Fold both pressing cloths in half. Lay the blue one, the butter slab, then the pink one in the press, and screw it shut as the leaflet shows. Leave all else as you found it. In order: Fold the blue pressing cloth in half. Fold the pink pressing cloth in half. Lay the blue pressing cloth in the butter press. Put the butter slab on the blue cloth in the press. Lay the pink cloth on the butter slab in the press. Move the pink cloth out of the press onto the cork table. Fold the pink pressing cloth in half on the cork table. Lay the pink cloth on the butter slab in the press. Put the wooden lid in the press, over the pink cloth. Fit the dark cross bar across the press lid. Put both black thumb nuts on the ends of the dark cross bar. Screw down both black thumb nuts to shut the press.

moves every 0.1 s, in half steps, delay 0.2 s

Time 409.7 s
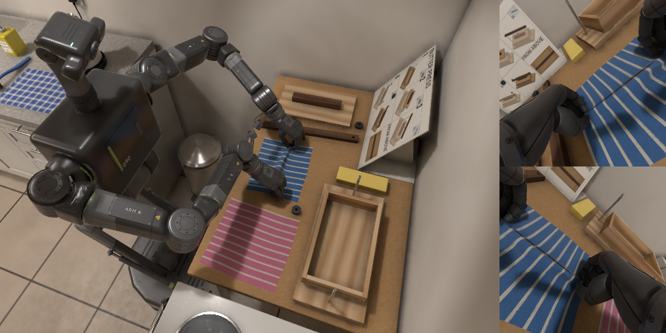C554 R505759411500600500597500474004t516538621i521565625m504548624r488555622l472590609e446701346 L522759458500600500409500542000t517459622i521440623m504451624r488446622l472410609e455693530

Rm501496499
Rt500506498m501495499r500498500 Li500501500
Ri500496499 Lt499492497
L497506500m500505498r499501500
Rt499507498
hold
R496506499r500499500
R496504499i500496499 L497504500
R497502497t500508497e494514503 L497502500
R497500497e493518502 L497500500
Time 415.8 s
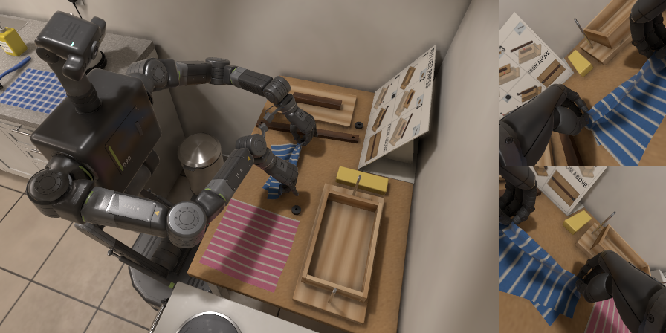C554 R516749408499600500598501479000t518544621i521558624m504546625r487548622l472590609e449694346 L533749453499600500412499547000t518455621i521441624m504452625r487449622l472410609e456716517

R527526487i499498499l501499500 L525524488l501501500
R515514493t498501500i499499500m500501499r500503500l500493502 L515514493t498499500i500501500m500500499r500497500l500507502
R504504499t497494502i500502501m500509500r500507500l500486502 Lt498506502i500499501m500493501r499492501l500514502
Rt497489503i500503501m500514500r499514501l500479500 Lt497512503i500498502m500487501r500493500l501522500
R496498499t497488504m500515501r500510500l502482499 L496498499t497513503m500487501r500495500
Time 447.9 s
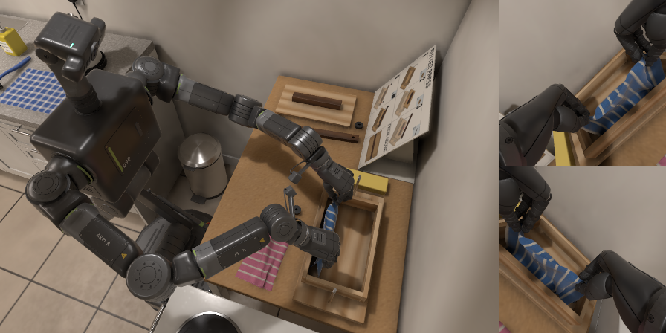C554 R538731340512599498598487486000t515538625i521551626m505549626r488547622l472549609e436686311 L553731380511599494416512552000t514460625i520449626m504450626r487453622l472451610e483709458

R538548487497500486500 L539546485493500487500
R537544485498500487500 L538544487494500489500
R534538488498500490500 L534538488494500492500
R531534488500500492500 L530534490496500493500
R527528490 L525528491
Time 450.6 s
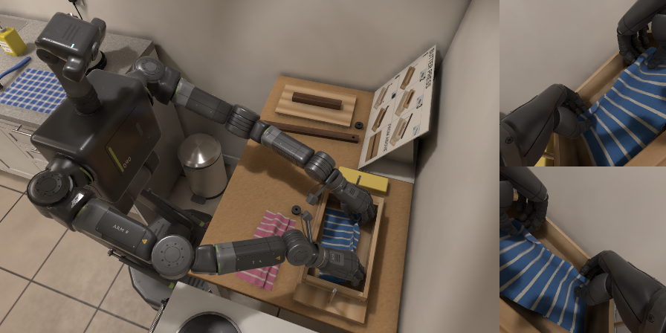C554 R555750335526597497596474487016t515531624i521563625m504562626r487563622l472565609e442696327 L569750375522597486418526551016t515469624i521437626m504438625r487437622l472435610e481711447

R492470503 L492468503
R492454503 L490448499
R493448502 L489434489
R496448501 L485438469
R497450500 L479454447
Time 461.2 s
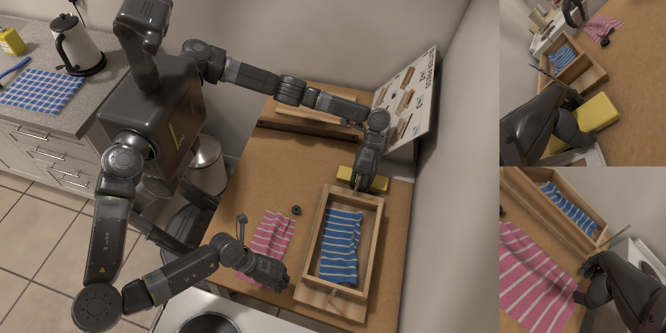C554 R500752332501600500598499481034t515522624i521571625m504571626r487572622l472574609e409686296 L577757417500600500538500593057t515494625i521423626m504421625r487424622l472410609e522703473

Li500508499
Lt500485499i500510499m500506500
Ll500501500
Lm500505499l500502501
hold
hold
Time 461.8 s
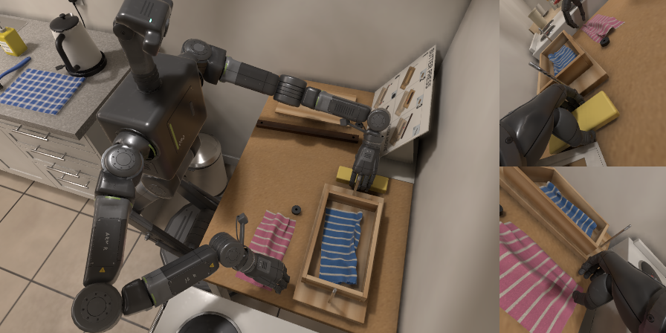C554 R500752332501600500598499481034t515522624i521571625m504571626r487572622l472574609e409686296 L577757417500600500538500593051t515490624i521424625m504424626r487424621l472411609e522703473

Ll500499500
hold
L500496500
hold
hold
hold
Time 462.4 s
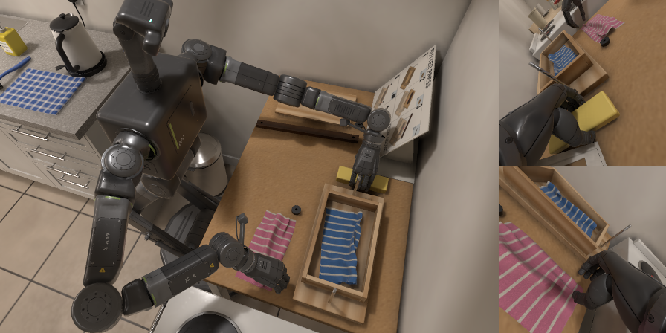C554 R500752332501600500598500481034t515522624i521571625m504571626r487572622l472574609e409686296 L577757417500600500538500593051t515490624i521425626m504425625r487425621l472412610e522703473

L500450503
L501404501
L501374499
L497378497
L483382497500494500500
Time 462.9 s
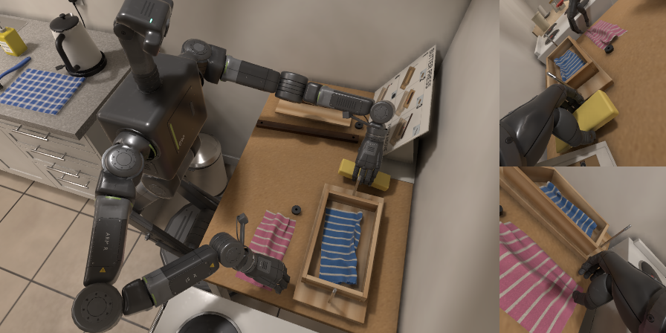C554 R500752332500600500598500481034t515522624i521571625m504571626r487572622l472574609e409686296 L578745417500600500538500593051t515490624i521425626m504425625r487425621l472412610e523701474

L465396496500488500500e505490538
L439434497500480500500e494526558
L421468498500474500500e484548565
L405496497499470501500e474564567
L394506495499466501500t499485498l500498499
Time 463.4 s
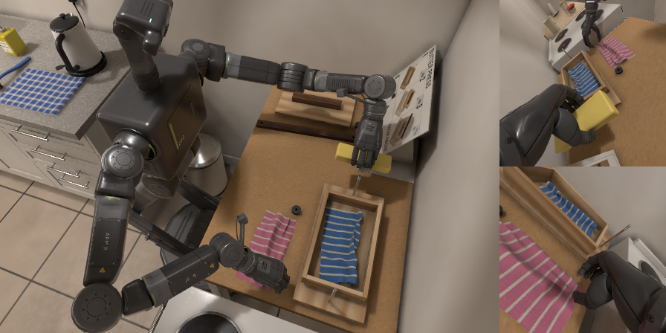C554 R500752332501600500598500481034t515522624i521571625m504571626r487572622l472574609e409686296 L569722416501600501528499596051t515490624i521425626m504425625r487425621l472412610e525697482

L385516495499464501500
L381518496499462501500
L381518496499462501500
L383518495500462500500
L384518493500462500500
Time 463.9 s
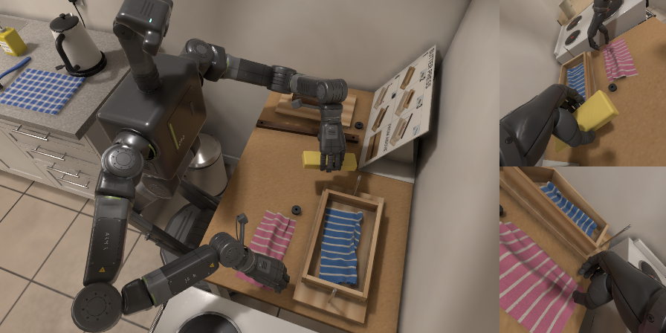C554 R500752332501600500598500481034t515522624i521571625m504571626r487572622l472574609e409686296 L542725414500600500498500600050t515490624i521425625m504425625r487425621l473413610e516713498

L385518495500464500500
L387516488499460501500
L391512475499456501500
L417498450499452501500
L459478421500450500500
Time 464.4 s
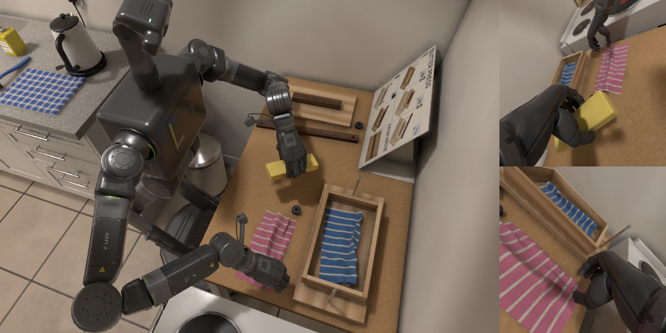C554 R500752332501600500598499481034t515522624i521571625m504571626r487572622l472574609e409686296 L514731412501600500464500593050t515490624i521425625m504425625r487425621l473413610e509723502

L506468402500454500500
L535468398501460501500e529454381
L557480404501466501500e543426419
L572490414500470500500e549410447
L582502424499474499500e540416458
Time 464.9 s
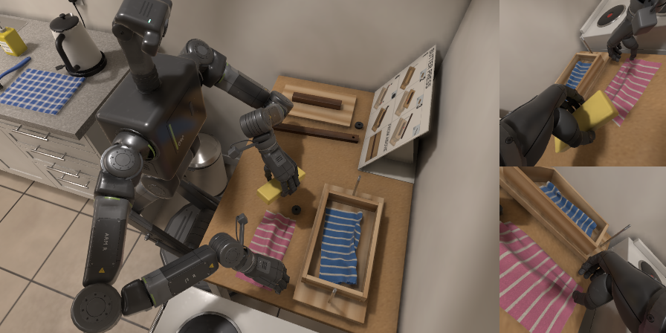C554 R500752332501600500598499481034t515522624i521571625m504571626r487572622l472574609e409686296 L510726390500600500431500572050t515490624i521425626m504425625r487425621l473413610e511723474

L589506428499476499500e521440456
L591512429499478499500e503462448
L589512431499478499500e492474439
L589514431499478499500e489470434
L589514431499478499500e492448431
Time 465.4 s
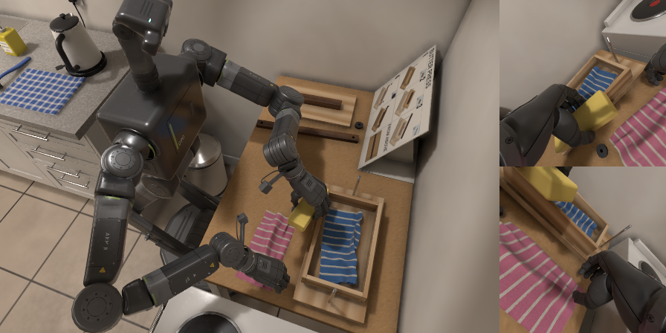C554 R500752332501600500598499481034t515522624i521571625m504571626r487572622l472574609e410686296 L531728370500600501417500555050t515490624i521425626m504424625r487425621l473413610e518706460

L588518435499478499500e492430431
L584526439499480499500e483428428
L563540455497486500500e479448438
L535558478497492500500e484476465
L514562497e491500486
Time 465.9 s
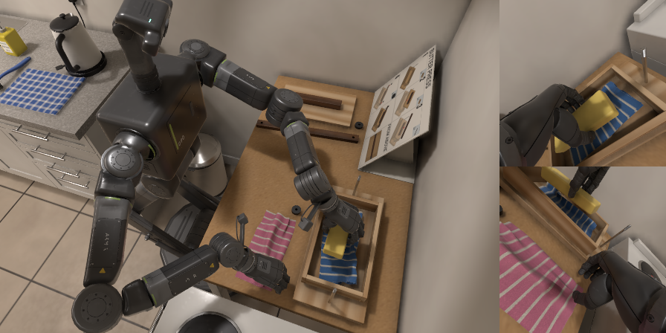C554 R500752332501600500598499481034t515522624i521571625m504571626r487572622l472574609e409686296 L552734353500600501408499539050t515490624i521425626m504424625r487425621l473413610e515693442

L506554506e493514496
L500534506499500499500
L497514503
hold
hold
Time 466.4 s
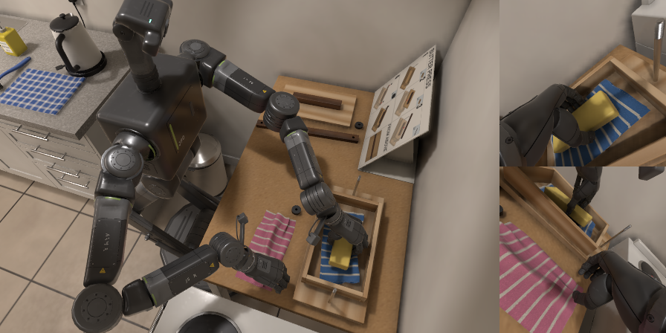C554 R500752332501600500598499481034t515522624i521571625m504571626r487572622l472574609e410686296 L555747351500600500407500537050t514490624i521425626m504424625r487425621l473413610e512692438

hold
L500498503
L500502503
L499504504
L499506504
L500508503t501483498i499510498m500505499r500501500
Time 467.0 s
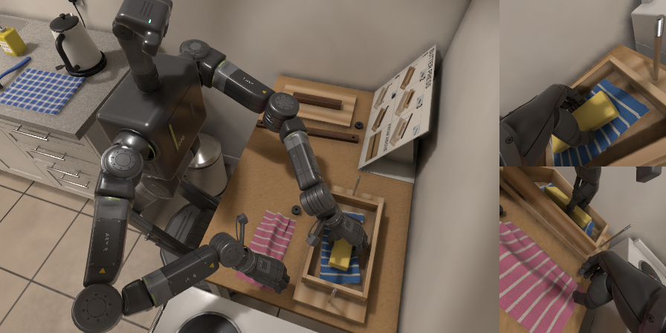C554 R500752332501600500598500481034t515522624i521571625m504571626r487572622l472574609e409686296 L555748351500600500407500537050t514490624i521425626m504425625r487425621l473413610e512692438

L499510501
L497508503
L499494504
hold
L500494503
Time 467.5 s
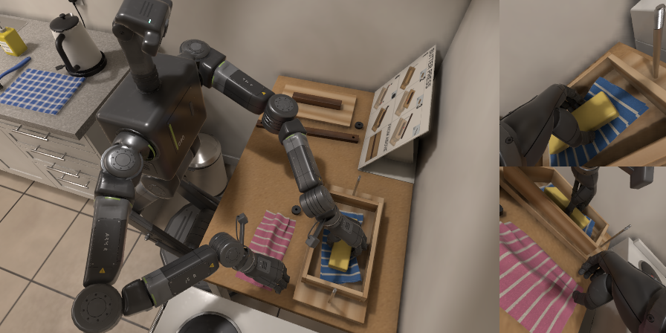C554 R500752332501600500598499481034t515522624i521571625m504571626r487572622l472574609e409686296 L555750351501600500407501537050t515490624i521425625m504425625r487425621l473412610e511694437

hold
hold
hold
hold
Lt501484499i500509499
